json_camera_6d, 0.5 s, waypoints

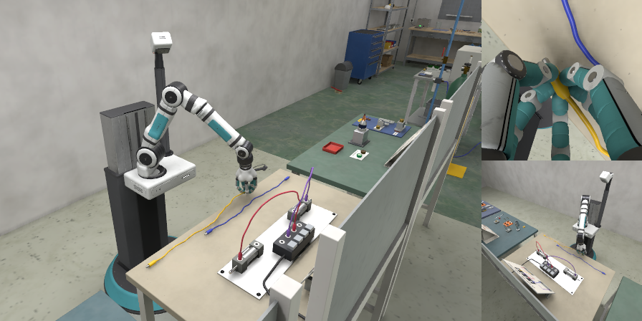R 34 154 1793, 7 82 57, -61 48 -63, 17, tips 0 -19 144, 10 -4 146, 9 10 145, -12 13 145, -14 -5 147. Base. Camera 1009, 3 -89 -46
{"arm": {"position": [0.034, 0.154, 1.793], "rotation": [0.788, 0.304, -0.536, -0.612, 0.483, -0.626], "gripper": 0.017, "thumb": [0.000, -0.019, 0.144], "index": [0.010, -0.004, 0.146], "middle": [0.009, 0.010, 0.145], "ring": [-0.012, 0.013, 0.145], "little": [-0.014, -0.005, 0.147]}, "base": [0.000, 0.000, 0.000]}

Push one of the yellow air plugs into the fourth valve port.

{"arm": {"position": [0.035, 0.139, 1.785], "rotation": [0.788, 0.304, -0.536, -0.612, 0.482, -0.627], "gripper": 0.003, "thumb": [0.000, -0.008, 0.137], "index": [-0.014, 0.004, 0.128], "middle": [-0.006, -0.009, 0.129], "ring": [0.003, -0.004, 0.130], "little": [0.014, 0.005, 0.127]}, "base": [0.000, 0.000, 0.000]}
